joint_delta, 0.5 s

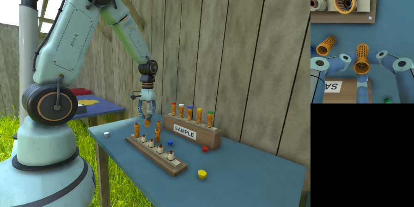R joints -7 10 120 -1 42 -52, 381 50 111, 0 0 -100, 49 87 0, 18, tips 0 -18 146, 14 8 146, -15 8 147. Torso joints 280. Base. Camera -57 -517 346, 64 74 -22, 76 -65 2

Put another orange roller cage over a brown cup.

R611399622516481378485t500516492i482489489m521488487 B500500500
